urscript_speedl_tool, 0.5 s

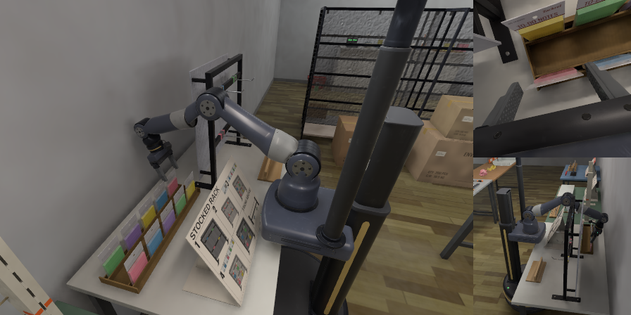R -291 614 842, 35 93 -9, -26 0 -97, 90. Base. Camera 749, 1 53 85, 100 -1 0

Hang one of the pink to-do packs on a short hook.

speedl(in_tool([-0.007, -0.001, 0.020, 0.00, 0.01, 0.00]), a=5)
rq_move(47)
set_base([0.000, 0.000, 0.000])
